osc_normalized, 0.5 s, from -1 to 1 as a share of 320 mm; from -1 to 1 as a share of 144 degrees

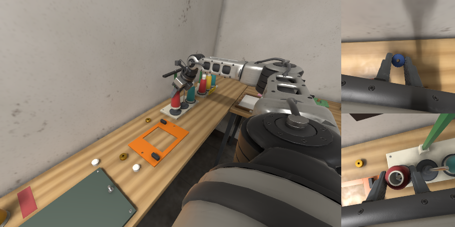R 461 -581 915, 50 -1 -87, -2 -100 0, 44. L 586 431 827, 45 -13 -88, -29 -96 0, 25. Base. Head -52 36. Camera 94 -69 1241, 50 -64 -59, -79 -62 0

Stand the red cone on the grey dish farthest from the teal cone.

[0.001, 0.002, -0.095, 0.000, 0.000, 0.000, 0.34, 0.000, 0.000, 0.000, 0.000, 0.000, 0.000, 0.99, 0.000, 0.000, 0.000, 0.000, 0.000]
